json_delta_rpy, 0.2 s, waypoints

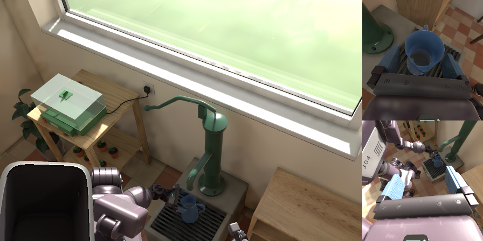R 499 -64 1147, -32 78 -54, 92 39 2, 94. L 470 402 486, 82 -31 -48, -36 -93 -1, 94. Camera 352 -381 2127, 11 63 -77, 98 -22 -5

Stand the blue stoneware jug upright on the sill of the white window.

{"right": {"position": {"x": 0.0, "y": -0.1, "z": 0.0}}, "left": {"position": {"x": 15.4, "y": -6.2, "z": -1.0}, "rotation": {"roll": 0.0, "pitch": 0.1, "yaw": 0.0}}}
